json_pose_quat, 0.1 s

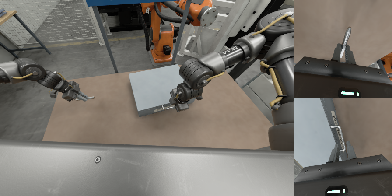R 401 -142 969, 19 6 -98, -93 -30 -20, 23. L 457 429 924, 7 -34 -94, 98 19 0, 15. Base. Head 2 58. Camera 119 3 1492, 53 2 -85, 4 -100 0
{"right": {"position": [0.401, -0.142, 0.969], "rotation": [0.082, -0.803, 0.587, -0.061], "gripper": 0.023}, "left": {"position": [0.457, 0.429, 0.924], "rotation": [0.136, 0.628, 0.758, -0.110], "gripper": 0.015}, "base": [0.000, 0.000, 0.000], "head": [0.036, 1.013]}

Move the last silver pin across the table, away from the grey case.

{"right": {"position": [0.404, -0.143, 0.960], "rotation": [0.083, -0.803, 0.587, -0.060]}, "left": {"position": [0.449, 0.432, 0.907], "gripper": 0.000}, "head": [0.038, 1.013]}
